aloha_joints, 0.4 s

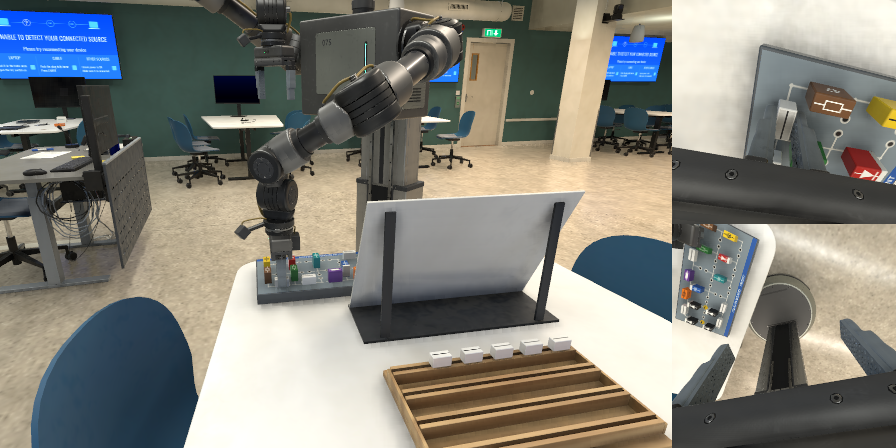R joints 119 15 -80 143 -76 31 -135, 302 -100 455, 0 0 -100, 0 -100 0, 110. L joints 72 12 -113 78 -60 -12 -60, 496 120 44, 0 0 -100, -61 -79 0, 16. Torso joints 830. Base. Camera 1064 794 479, -71 -63 -32, -66 75 0
[1.259, 0.203, -1.975, 1.362, -1.055, -0.205, -1.055, 0.15, 2.086, 0.255, -1.388, 2.497, -1.320, 0.536, -2.353, 1.00, 0.830, 0.000, 0.000, 0.000]

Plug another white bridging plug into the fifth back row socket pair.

[1.263, 0.204, -1.973, 1.366, -1.059, -0.203, -1.052, 0.33, 2.085, 0.255, -1.388, 2.500, -1.319, 0.535, -2.349, 1.00, 0.830, 0.000, 0.000, 0.000]
